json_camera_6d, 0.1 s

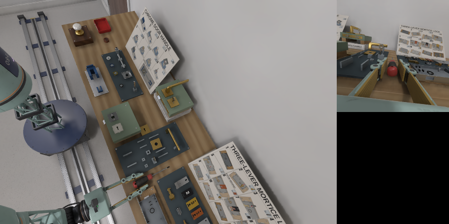R -135 343 789, 87 -33 36, 44 84 -30, 44. Base. Camera 891, 14 -39 -91
{"arm": {"position": [-0.135, 0.343, 0.789], "rotation": [0.201, -0.422, -0.884, 0.445, 0.844, -0.301], "gripper": 0.044}, "base": [0.000, 0.000, 0.000]}

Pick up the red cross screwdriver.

{"arm": {"position": [-0.135, 0.343, 0.789], "rotation": [0.202, -0.421, -0.884, 0.441, 0.845, -0.302], "gripper": 0.004}, "base": [0.000, 0.000, 0.001]}
